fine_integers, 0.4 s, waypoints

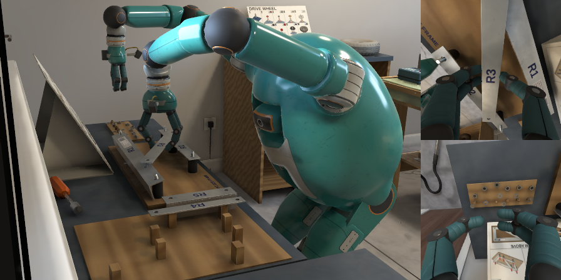R 469 -438 132, 0 0 -100, 2 100 0, 20, tips 0 -19 129, 12 18 130, -12 18 130. L 449 -23 73, -2 1 -100, 84 -54 -2, 27, tips 0 23 145, 12 -22 147, -12 -22 147. Base. Camera 830 1262 504, -36 -88 -30, -93 37 1
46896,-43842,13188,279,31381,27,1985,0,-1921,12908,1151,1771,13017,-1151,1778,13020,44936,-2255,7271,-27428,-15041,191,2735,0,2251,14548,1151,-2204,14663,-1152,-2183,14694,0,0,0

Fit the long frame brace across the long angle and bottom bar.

46885,-43825,13162,278,31381,28,1980,0,-1962,12942,1151,1803,13023,-1152,1811,13027,44963,-2237,6147,-27432,-15056,200,903,0,1218,14233,1151,-1411,14461,-1151,-1378,14488,-2,-23,-1
